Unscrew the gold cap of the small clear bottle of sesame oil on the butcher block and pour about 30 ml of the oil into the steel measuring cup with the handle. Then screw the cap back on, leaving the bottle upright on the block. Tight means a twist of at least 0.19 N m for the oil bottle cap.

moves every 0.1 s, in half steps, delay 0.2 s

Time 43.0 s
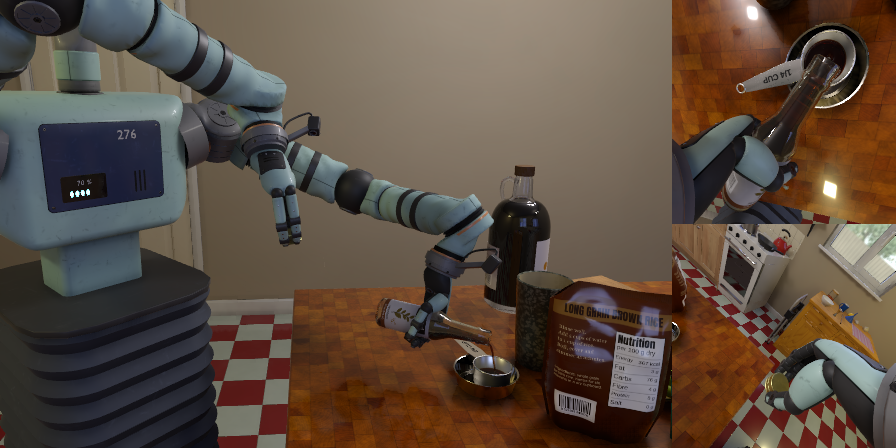C514 R484545417514598510515508401021t512521604i518555605m503555605e424473389 L529591430438551440484417446004t512472601i517452602m503457597e509547504

hold
hold
hold
L498494500500500502500
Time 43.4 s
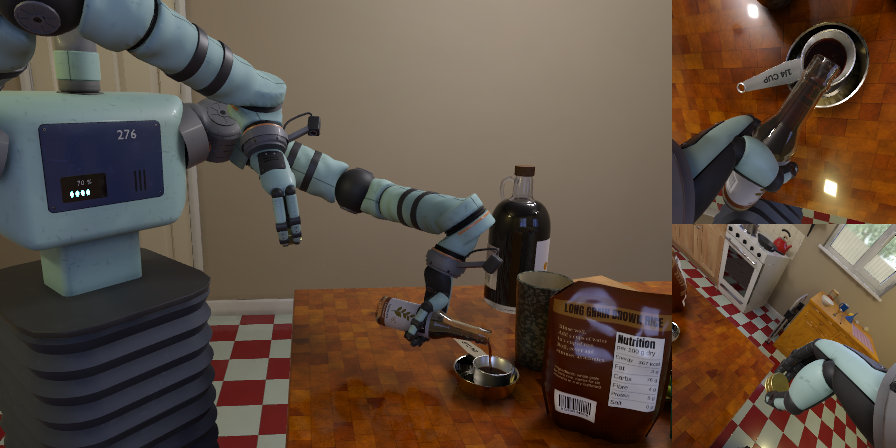C514 R484545417514598510515508401021t512521604i518555605m503555605e424473389 L529591430438551441485418445004t512472601i517452602m503457597e509546504

L498492500502500502500
hold
hold
L496496502500500500500
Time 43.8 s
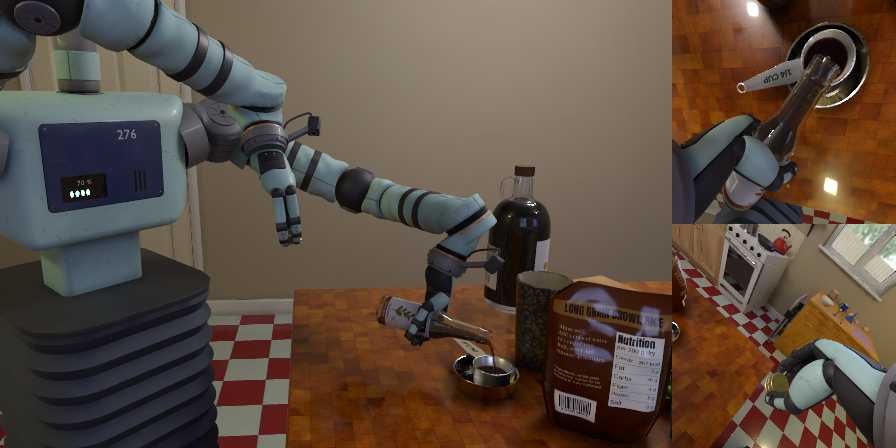C514 R484545417514598510515508401021t512521604i518555605m503555605e424473389 L529591430437551441485418445004t512472601i517452602m503457597e509546504

hold
hold
Rt504521494 L498494500502500502500
L498492498
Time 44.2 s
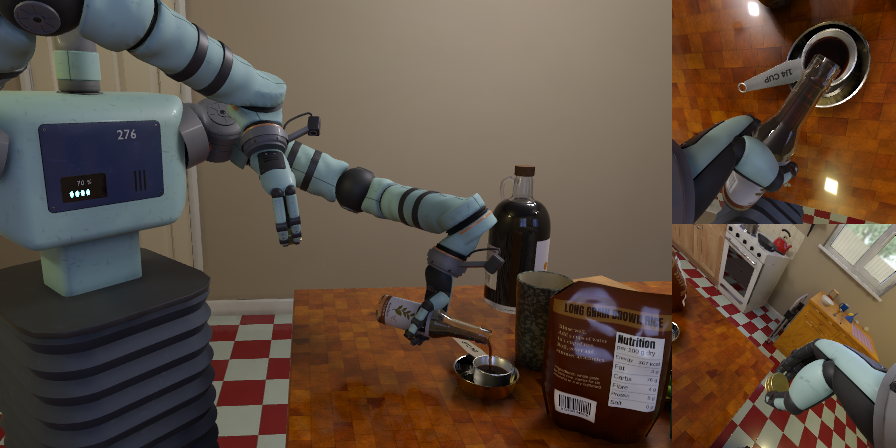C514 R484545417514598510515508401021t512521604i518555605m503555605e424473389 L529591430437550441486418445004t512472601i517452602m503457597e509546504

Lt506467482i500521490m501501503
L496494500500500500500
hold
Lt506468483i499518492m501503499
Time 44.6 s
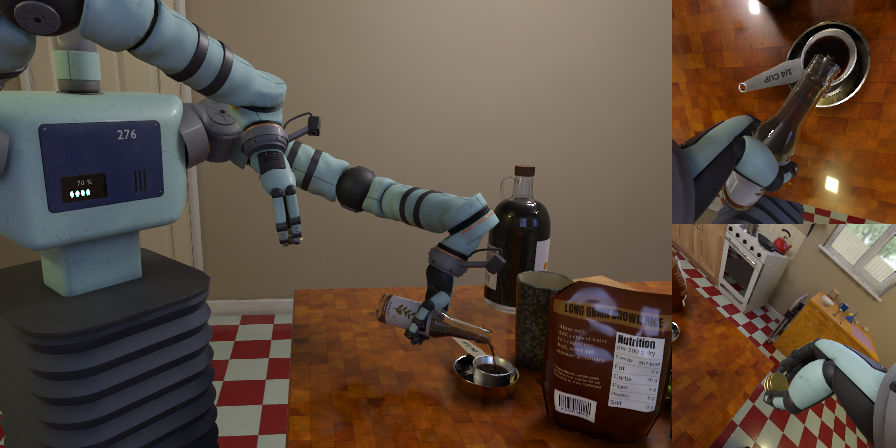C514 R484545417514598510515508401021t514521605i518555605m503554605e424473389 L529590430436550441487418444004t512471601i517452602m503457598e509545503

hold
Rt501522493
L498494500502500502500
L498492500502500504500
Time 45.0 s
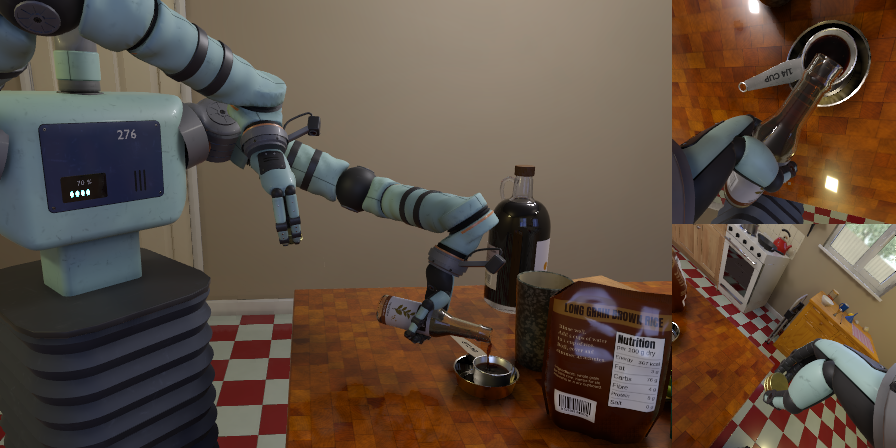C514 R484545418514598510515508401021t514521605i518555605m503554605e424473389 L529590430436550441487418444003t511471601i518454601m504457600e509545503

hold
hold
L496496500
hold
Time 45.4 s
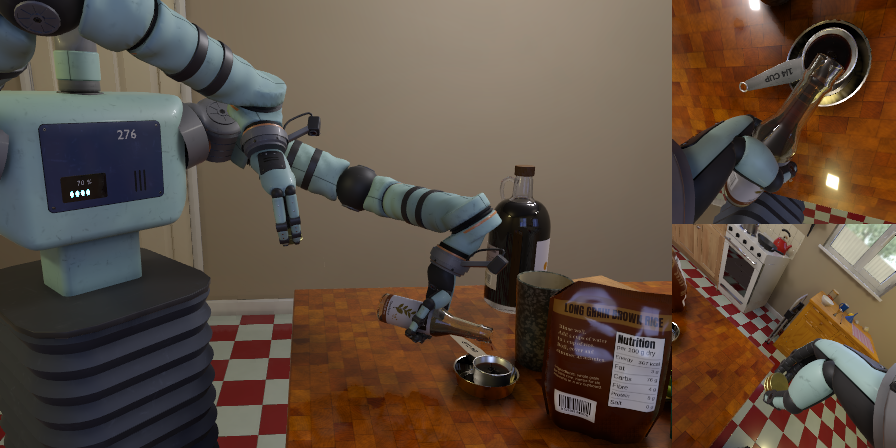C514 R484545417514598510515508401021t514521605i518555605m503554605e424473389 L529590430435549442488418444003t511471601i519454601m504457600e510545502

hold
Rt500521493m501493497 L496502500498500492500e492516504
L496510500493500484500e489524513
L496514500491500481500
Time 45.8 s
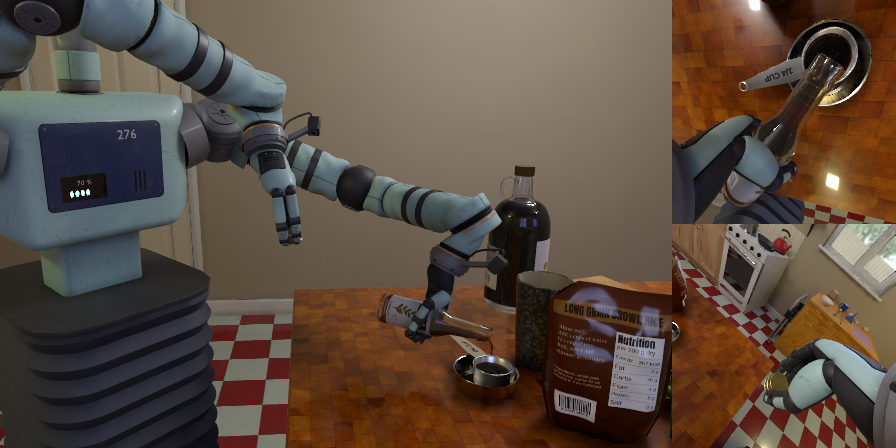C514 R484545418514598510515508401021t514521605i518555605m503554605e424473389 L529590430435549442488418444003t511471601i519454601m504457600e510545502

L496514500491500481500
L498510500491500481500
L500502500491500479500
L500496500489500477500
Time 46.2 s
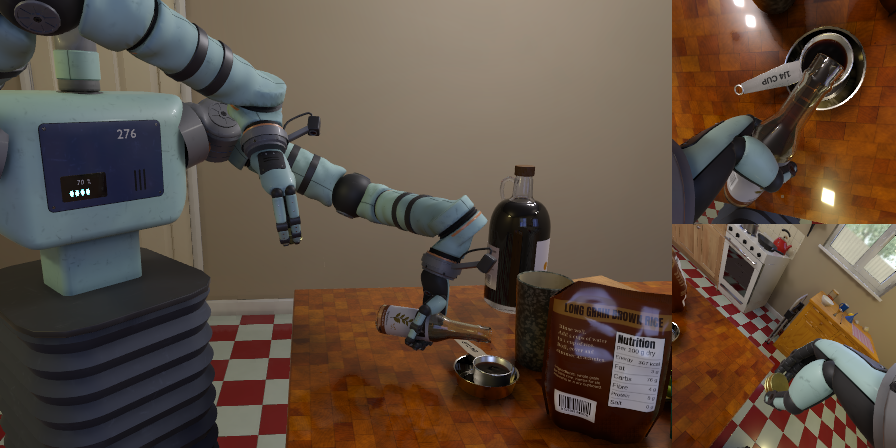C514 R484545418514598510515508401021t513521604i518555605m503555605e424473389 L529593430442553439478417449003t511471601i519454601m504457600e507550507

L498490498489500477500
L494484500489500477500
L492482502491500479500
L492488502493500486500
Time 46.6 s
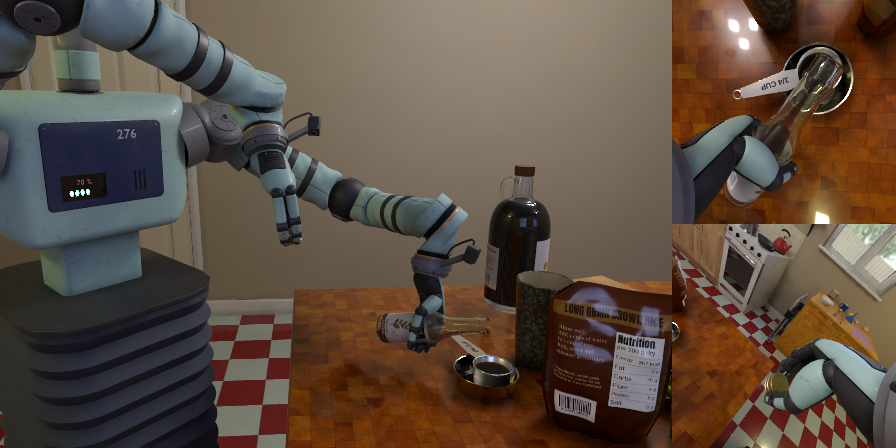C514 R484545417514598510515508401021t513521604i518555605m503555605e424473389 L530593430452558434462418457003t511471600i519454601m504457600e504553514

hold
R498498498
L498496500
hold
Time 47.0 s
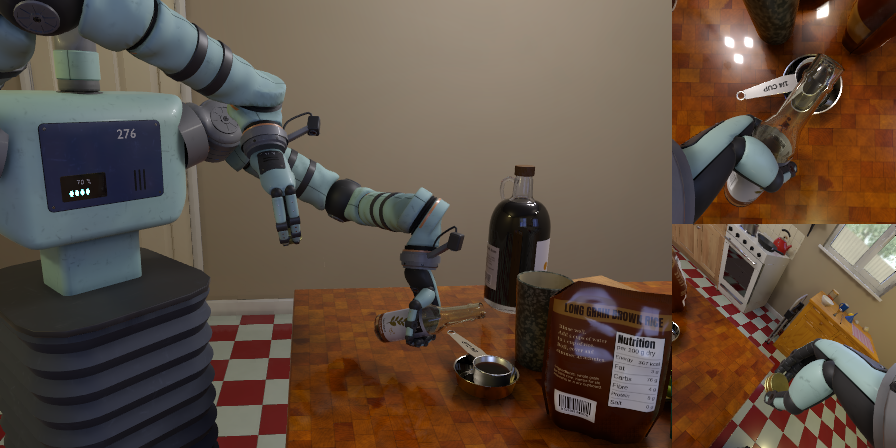C514 R484545418514598510515508401021t513521604i518555605m503555605e424473389 L530592430457558431455420460003t511471600i519454601m504457600e503554517

hold
R494498500502500498500 L494490502500500496500
R494502496502498498500 L492482504495500490500
R492508493504494498500 L488474505491502483500
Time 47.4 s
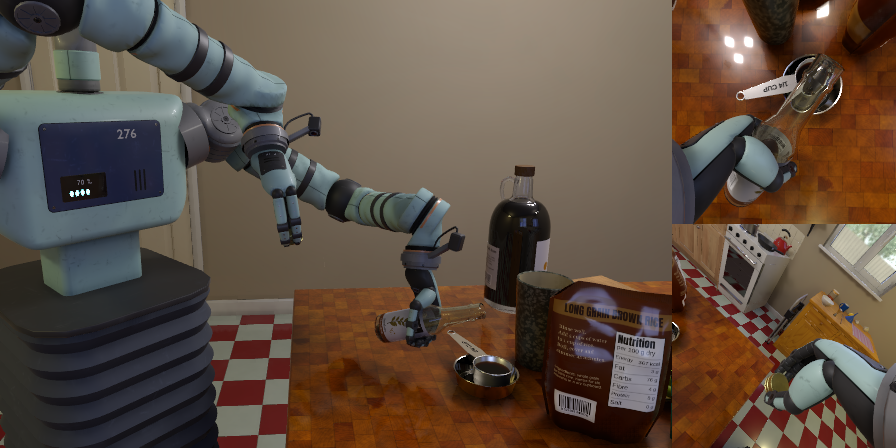C514 R484546417514598510515508401021t513521604i518555605m503555605e424473389 L530592430457558431455420460003t511471600i519454601m504457600e503554517

R489514491506492496500 L484466501487504477500e486512525
R489520487508488496500 L482464493482508475500
R487524485508486496500 L479466485480512475500
R485526483508486494500 L479472481480512475500
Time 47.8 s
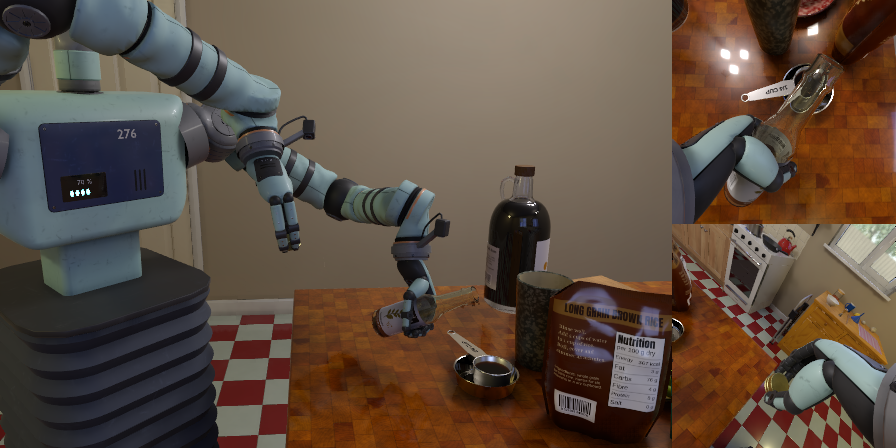C514 R483548416516598513518510402021t513521604i518555605m503555605e423475384 L528587431463558428445424466003t511471600i519454601m504457600e501555522

R487528483510486493500 L479476479480512475500
R487528483510486493500 L477478481478512475500
R487528483508484494500 L475482482478514475500
R485526483508484494500 L473486484480514475500
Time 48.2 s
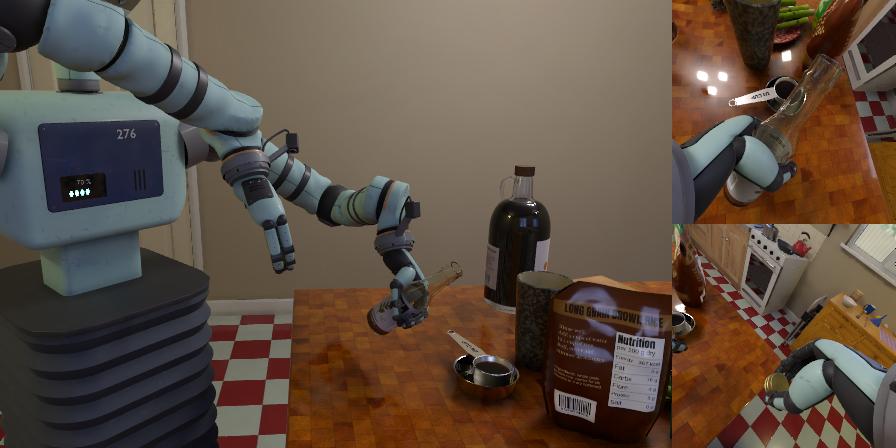C514 R481554413518596521529515406021t513521604i518555605m503555605e420479375 L524581427467554422429432483003t511471600i519454601m504457600e497559525

R485526483510486493500 L471490484480512475500
R487528483510486493500 L471494482478512475500
R487528481510484493500 L471498484478512475500
R487528481510484493500 L469504484480512475500
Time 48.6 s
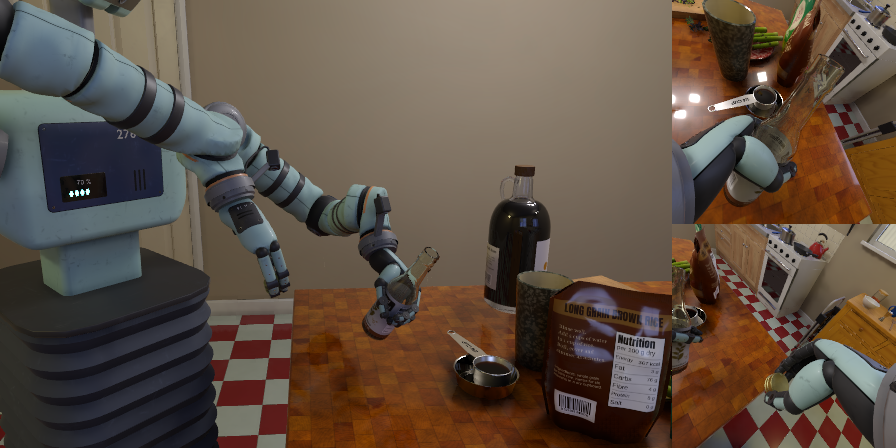C514 R479562409520593531542520412021t513521604i518555605m503555605e415486364 L518579422469546417415447502003t511471600i519454601m504457600e489568527

R487528483510486493500 L467508484480514475500
R487528483510486493500 L465510484480514475500
R487528483508486494500 L463516486480512475500
R487524485508488494500t502522493 L463522488481512477500
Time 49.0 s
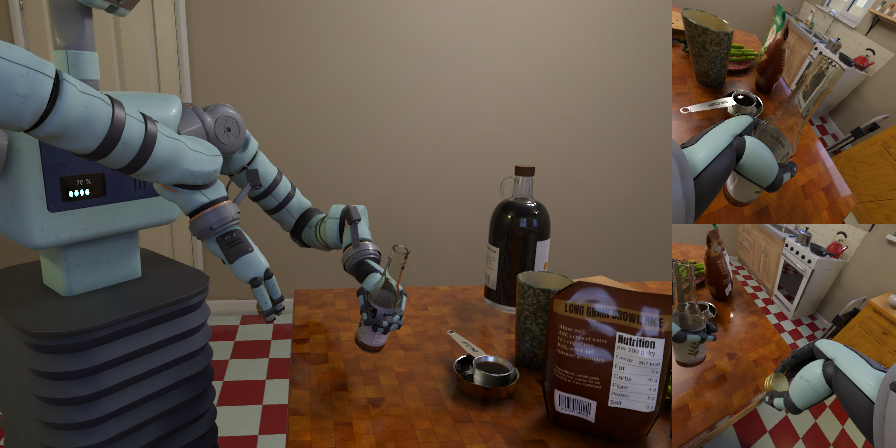C514 R476568405521589540553524419021t513521604i518555605m503555605e409493356 L512580418468539414408466518003t511471600i519454601m504457600e480575529

R489520487508488496500 L467526488483510479500
R491516491506490496500 L480528493489506487500
R494512492504494496500 L492522499
R496506494502496498500 L496516500
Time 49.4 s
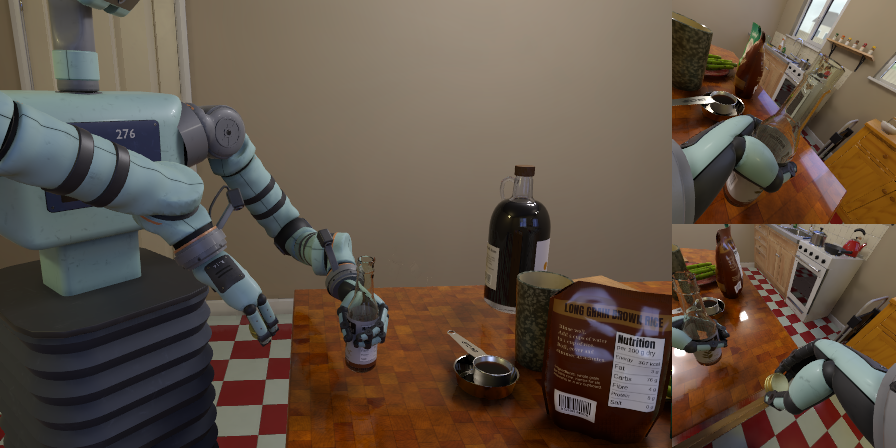C514 R475573403520587546561526425021t513521604i518555605m503555605e405498351 L506585416467533411406483528003t511471600i519454601m504457600e473578530

R496502496 L498508500500500500500
R496500500502498500500
hold
hold
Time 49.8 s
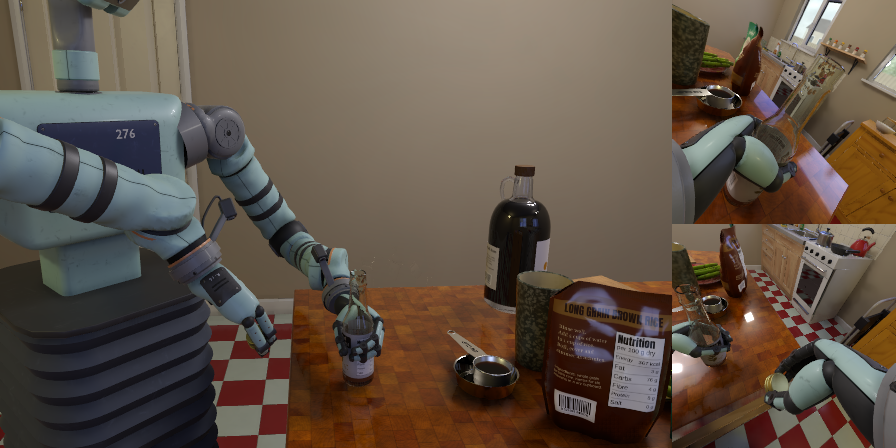C514 R474576401520585548564526428021t513521604i518555605m503555605e403501349 L505589415467532411406486530003t511471600i519454601m504457600e471579530

L498496500500500500500
L496496500496500500500
L496496500494500500500
L496496498492500500500
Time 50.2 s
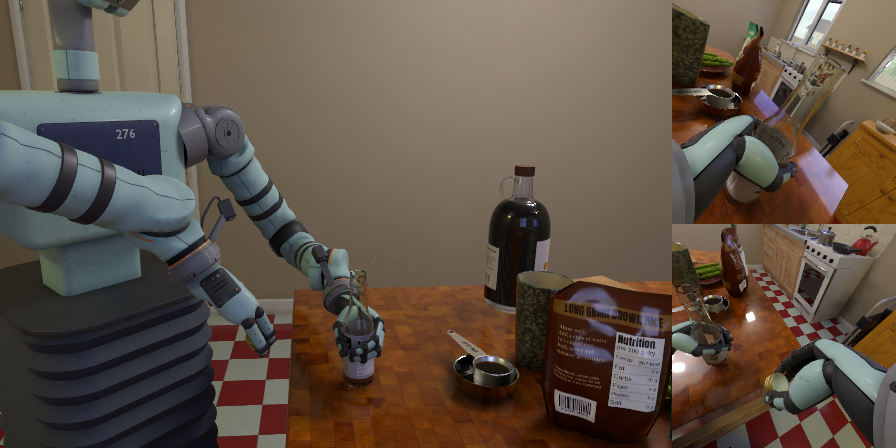C514 R474576401519585549565527428021t513521604i518555605m503555605e403501349 L505589415467532411406486530003t511471600i519454601m504457600e471579530

L496496498492500502500
L498500500
L498504500498500500500
L496506500
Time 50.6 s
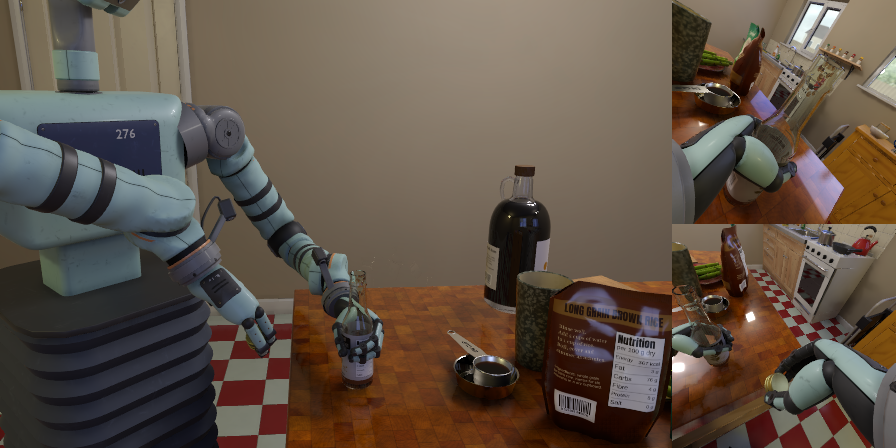C514 R474576401519585549564527428021t513521604i518555605m503555605e403501349 L505589415467526409406486531003t511471600i519454601m504457600e470580530

L496506500
L498506500
L498496500
hold
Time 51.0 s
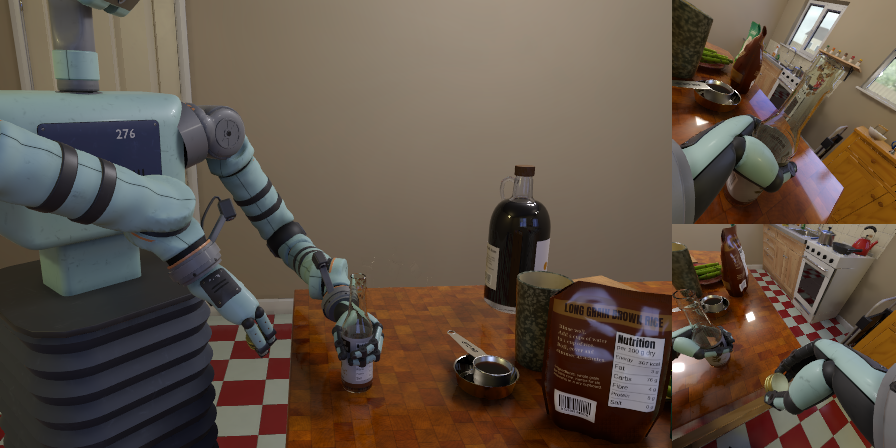C514 R474576401519585549564527428021t513521604i518555605m503555605e403501349 L505590415467525409406487531003t511471600i519454601m504457600e470580530

hold
hold
hold
hold
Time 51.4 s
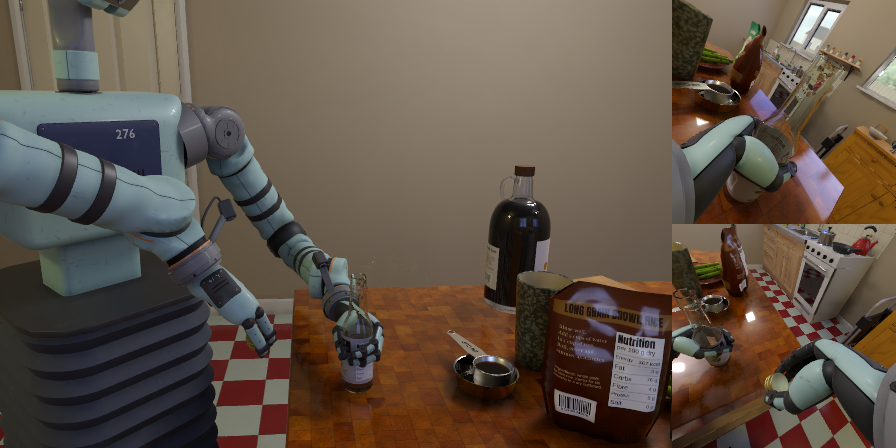C514 R474576401519585549564527428021t513521604i518555605m503555605e403501349 L505590415467526409406487531003t511471600i519454601m504457600e470580530

Lt505476489i498513495m500502499
Lt501493498i499504499m500501500
Lt500501500i501500500m500499500
Li501499500m500498500
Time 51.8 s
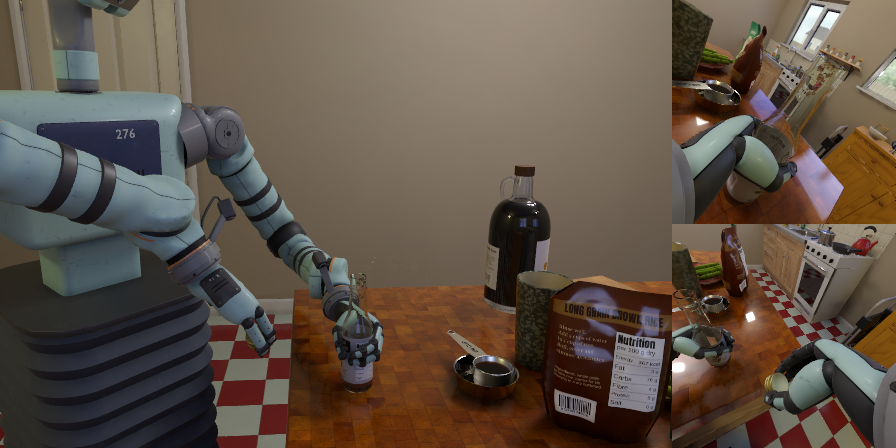C514 R474576401519585549564527428021t513521604i518555605m503555605e403501349 L505590415467525409406487531003t511471601i518454601m504457600e470580530

Rt503522493i498487496 Lt500499500i501499500m500497500
Lt500500499i500498500m500497500
Lt501506501i500491502m500488503
Lt502515502i501480503m500481504
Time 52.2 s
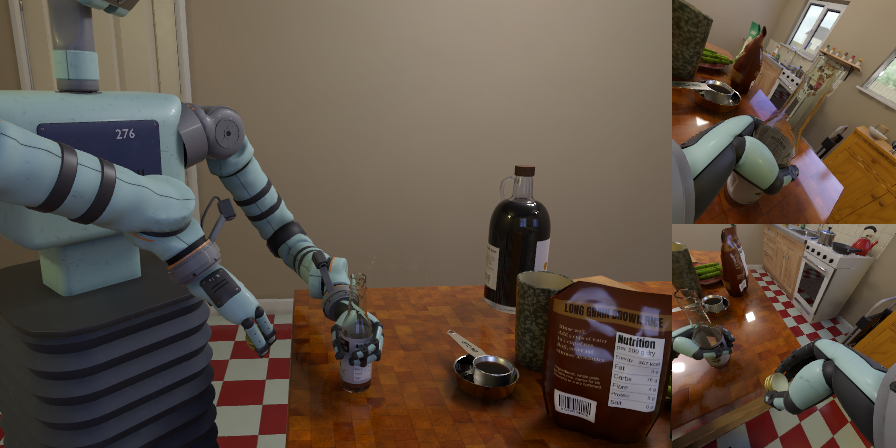C514 R474576401519585549564527428021t513521605i517555605m503555605e403501349 L505590415467526409406487531010t510475601i519451601m504455600e470580530

Lt503524503i500470503m499479505
Lt503528501i498473502m499477503
Lt502521500m499478501
Lt500514499i499489499m500480500
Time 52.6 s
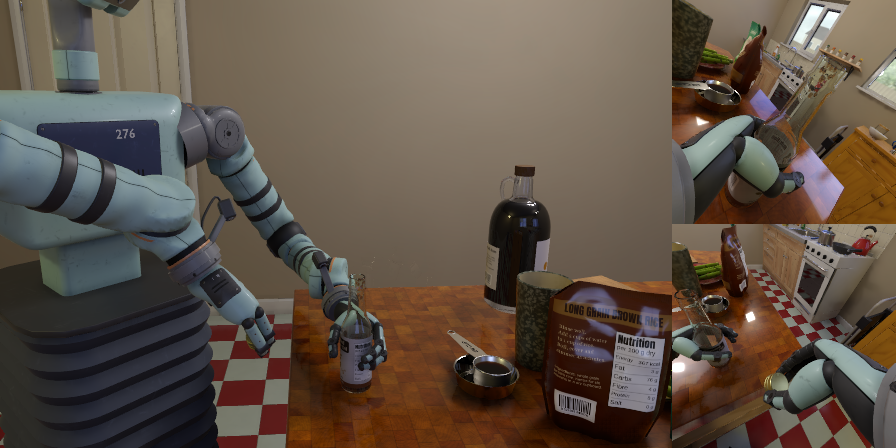C514 R474576401519585549564527428021t515521605i516556605m503554605e403501349 L505590415467526409406487531041t512489603i520432605m504437604e470580530

Lt499505499
Rt500522493 Li500497499
hold
hold
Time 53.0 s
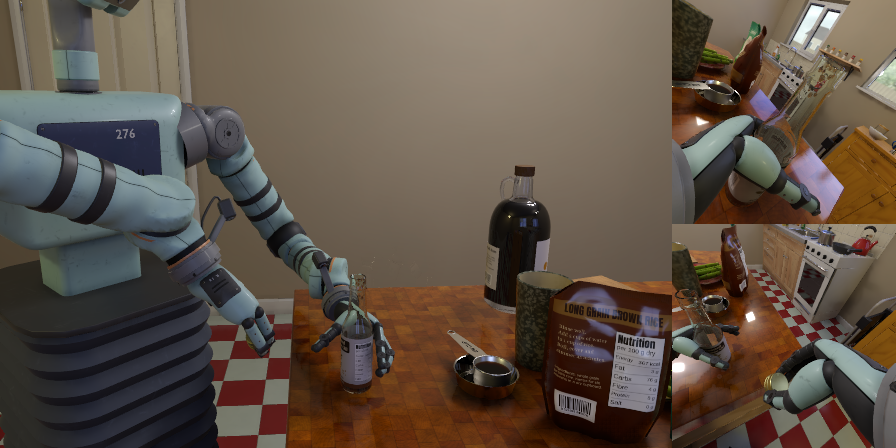C514 R474576401519585549564527428021t515521605i516556605m503554605e403501349 L505590415467526409406487531081t513511603i518412605m504412606e470580530

Lt501500501
hold
hold
Lt499500500
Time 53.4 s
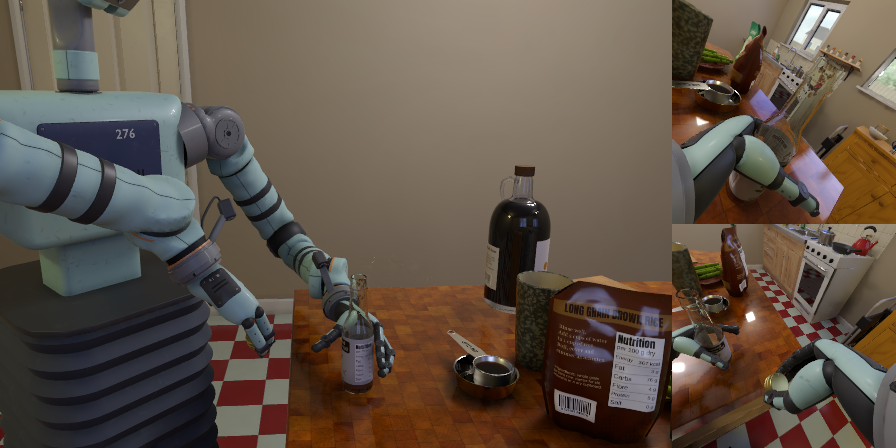C514 R474576401519585549564527428021t514521605i516556605m503554605e403501349 L505590415467526409406487531081t513510603i518412605m504411606e470580530

Rt499522493 Lt499500500
hold
hold
hold
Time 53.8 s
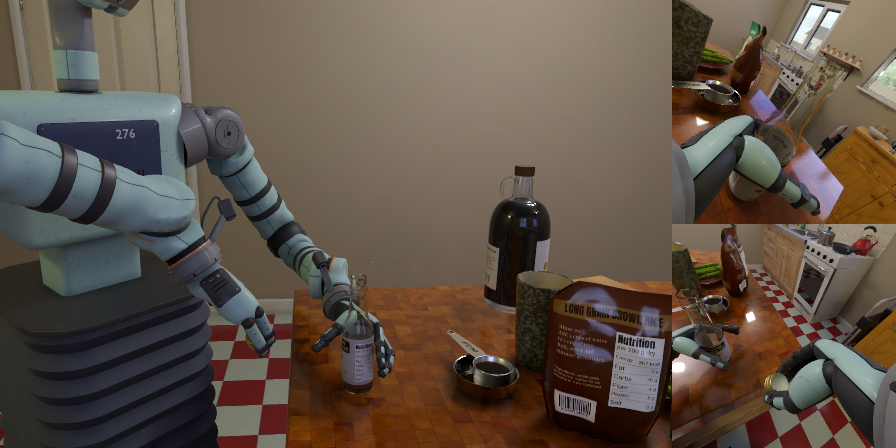C514 R474576401519585549564527428021t514521605i516556605m503554605e403501349 L505590415467526409406487531081t513510603i518412605m504411606e470580530

hold
hold
hold
hold
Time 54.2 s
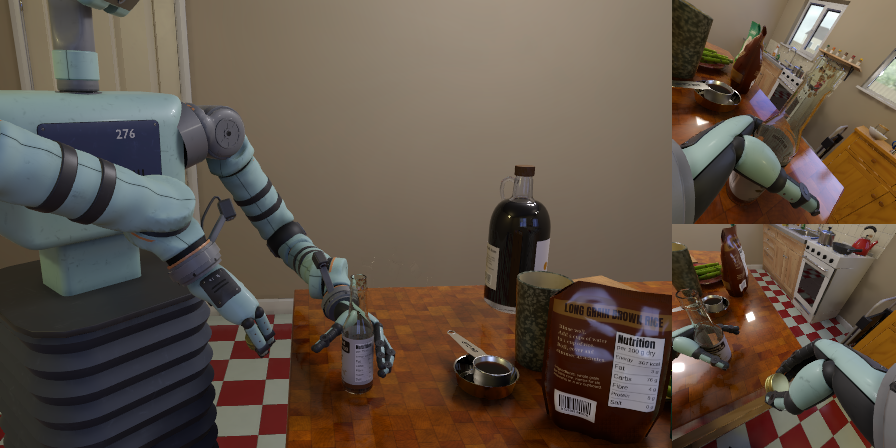C514 R474576401519585549564527428022t512521604i516556605m503555605e403501349 L505590415467526409406487531081t513510603i518412605m504411606e470580530

hold
hold
hold
hold
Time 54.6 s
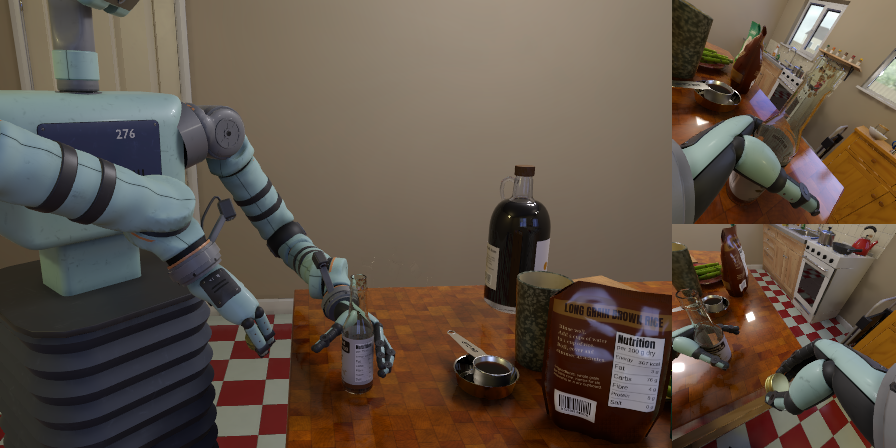C514 R474576401519585549564527428022t512521604i516556605m503555605e403501349 L505590415467526409406487531081t513510603i518412605m504411606e470580530

hold
hold
hold
hold
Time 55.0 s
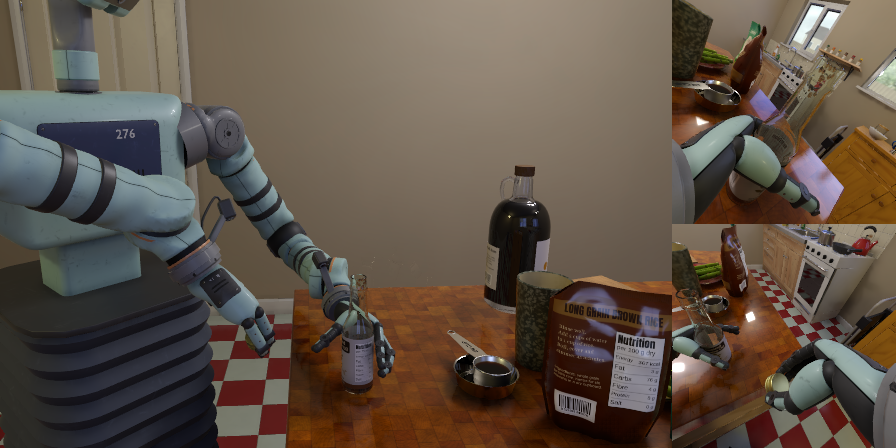C514 R474576401519585549564527428022t512521604i516556605m503555605e403501349 L505590415467526409406487531081t513510603i518412605m504411606e470580530

L498496502
L502492508504500498500
L507484516508500496500
L512472529514502493500
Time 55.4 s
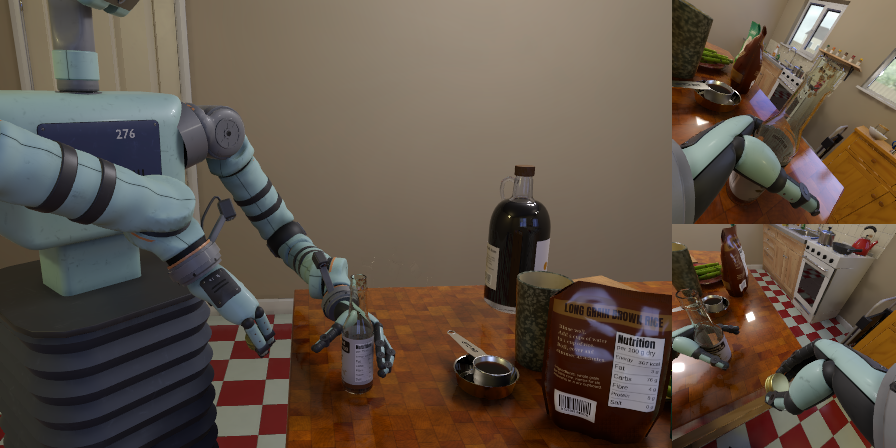C514 R474576401519585549564527428022t512521604i516556605m503555605e403501349 L505590415467526409406487531081t513510603i518412605m504411606e470580531

L519464541519502491500
L523460545523504489500
L523458547525504488500
L525458547525504488500
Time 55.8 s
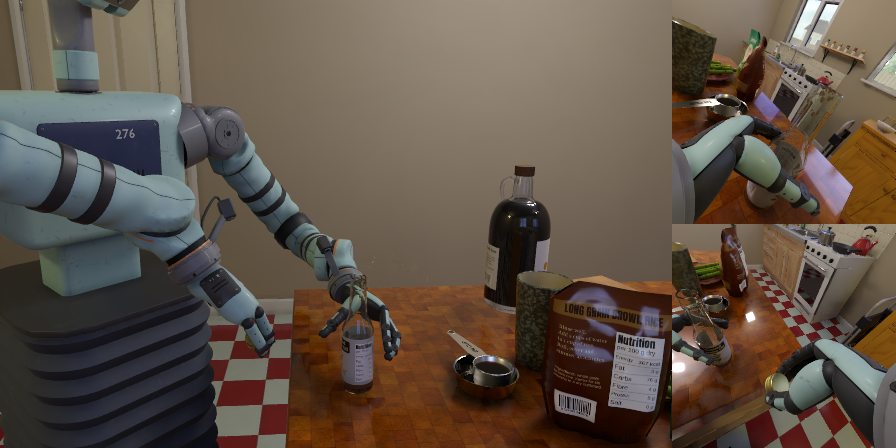C514 R474576401519585549564527428022t512521604i516556605m503555605e403501349 L508585422468539414405488530081t513510603i518412605m504411606e477572538

L533456542527504488500
L548452525529504486500
L561452508531504484500
L566464494533504484500
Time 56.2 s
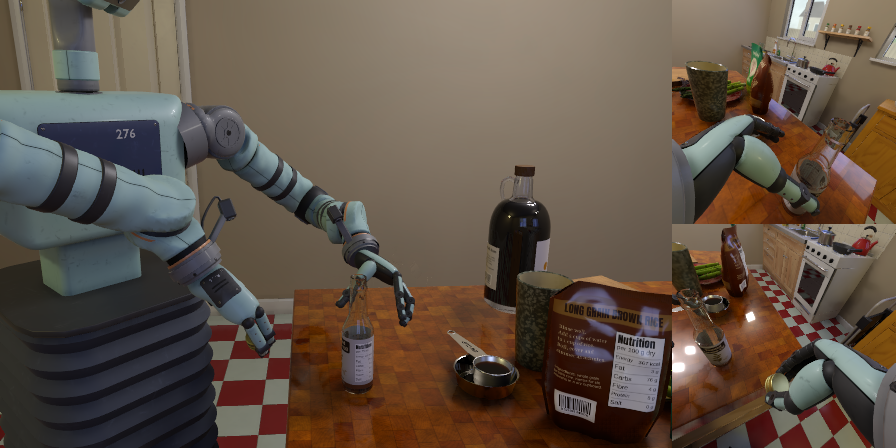C514 R474576402519585549564527428022t512521604i516556605m503555605e403501349 L514578431469556423405490531081t513510603i518412605m504411606e486560544

L563480486533502484500
L559498482533502484500
L553512481533504484500
L549522481533504484500
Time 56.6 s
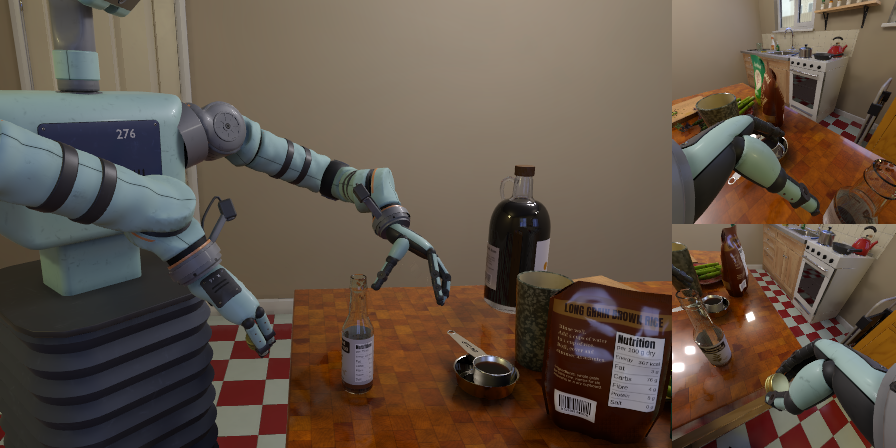C514 R474576401519585549564527428022t512521604i516556605m503555605e403501349 L531572431476578442405495531081t513510603i518412605m504411606e502544535

L547530481533504484500
L547534481533504484500
L545536479533504484500
L545538479533502484500
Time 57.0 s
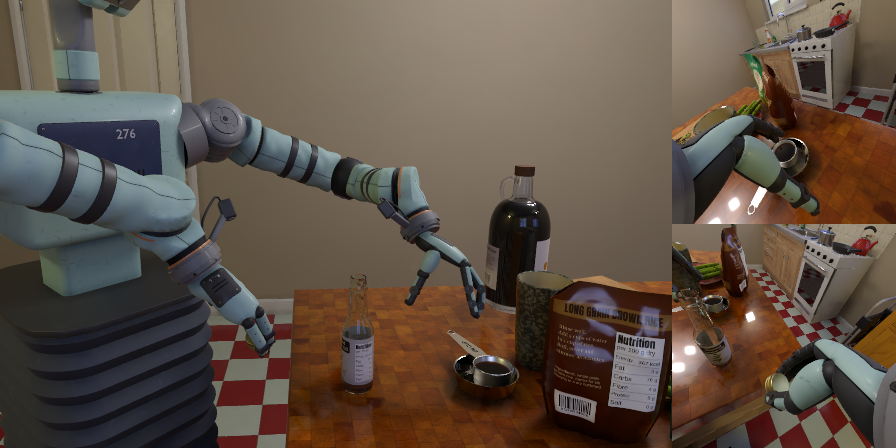C514 R474576402519585549564527428022t512521604i516556605m503555605e403501349 L541578428483591461406497533081t513510603i518412605m504411606e506544525

L543536481533502484500
L539532484529504486500
L531528484523504487500
L521518489517502489500
